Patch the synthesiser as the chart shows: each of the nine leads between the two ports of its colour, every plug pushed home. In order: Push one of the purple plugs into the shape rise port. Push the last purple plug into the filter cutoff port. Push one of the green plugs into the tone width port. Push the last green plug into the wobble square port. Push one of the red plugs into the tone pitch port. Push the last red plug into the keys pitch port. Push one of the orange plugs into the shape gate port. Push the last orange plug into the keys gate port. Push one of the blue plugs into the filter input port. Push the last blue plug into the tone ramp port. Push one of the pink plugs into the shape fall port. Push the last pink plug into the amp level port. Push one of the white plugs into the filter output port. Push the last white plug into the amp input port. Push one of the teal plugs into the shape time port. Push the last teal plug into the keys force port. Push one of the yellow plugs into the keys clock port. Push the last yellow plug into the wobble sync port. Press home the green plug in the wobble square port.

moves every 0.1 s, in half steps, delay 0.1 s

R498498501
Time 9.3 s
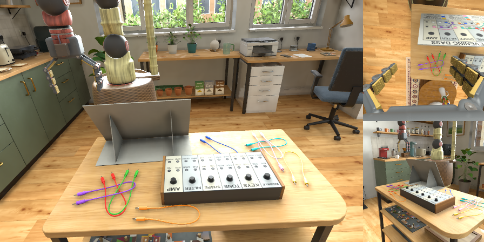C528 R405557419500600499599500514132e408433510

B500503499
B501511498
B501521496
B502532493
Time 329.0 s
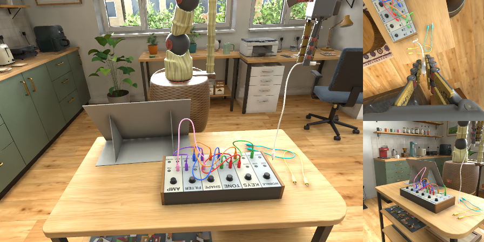C528 R598536418499600500530500595010e531445497

hold
hold
hold
hold
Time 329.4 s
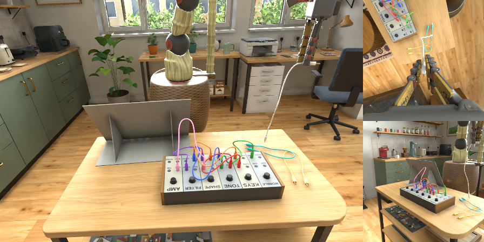C528 R598536418499600500530500595010e531445497

hold
hold
hold
hold
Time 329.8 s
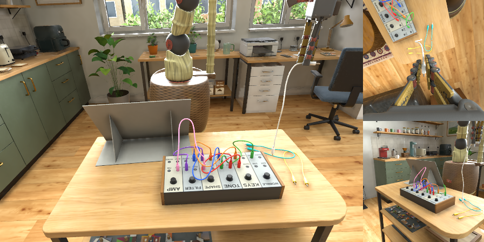C528 R598536418499600500530500595010e531445497

hold
hold
hold
hold
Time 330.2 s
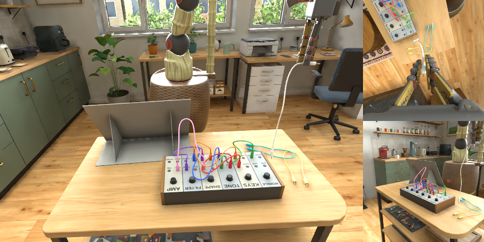C528 R598536418499600500530500595010e531445497

hold
hold
hold
R484498509500512503500
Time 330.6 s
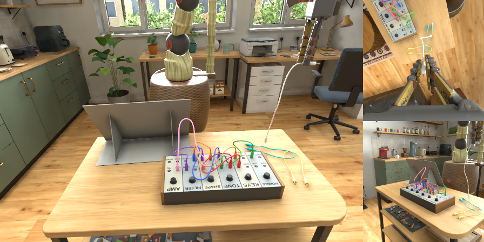C528 R598536418499600500530500595010e531445497

R468502514502528506500
R446506522505546509500
R428510527508564512500
R417516528510576515500
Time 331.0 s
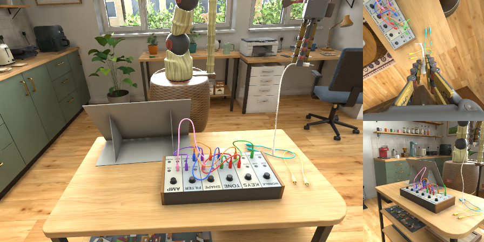C528 R593537420496600502547500588010e529444498

R414516525513582515500
R414518523516586513500
R416516518519586510500
R417518513521586506500
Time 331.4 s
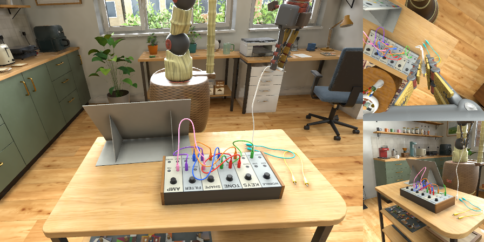C528 R575541425492599515588500547010e523442498

R417518507519586504500
R413518503520586502500
R413518500519586497500
R410524492520584493500
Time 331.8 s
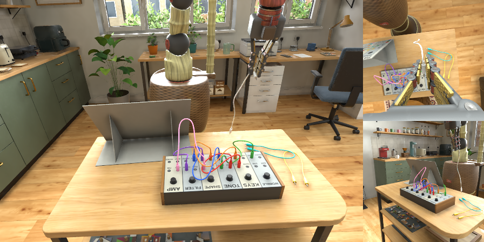C528 R560545426502595530600500494010e514442494

R406532485522582489500
R404542476523578483500
R403552469522570479500
R405560465519562476500
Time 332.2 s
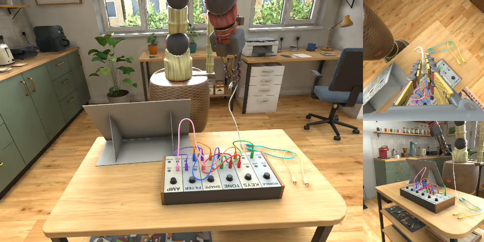C528 R539553423533587536573500432010e500443490

R409568464518554472500
R415572464515546469500
R417578463514542467500
R419580463510538465500
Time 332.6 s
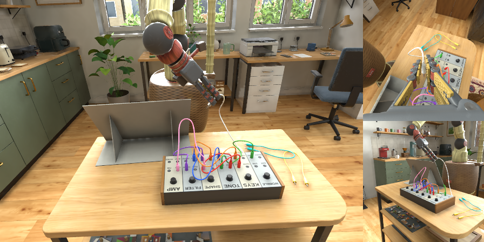C528 R522566415560575529544500410010e484452477

R421582465507536465500
R426582471506534466500
R437584475504530471500
R458582481499524477500
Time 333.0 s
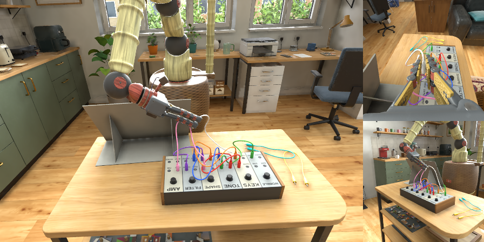C528 R502585406584552513515501401010e466470464

R478580490498516486500
R497574497499508493500
R508566501499504498500
R513554500
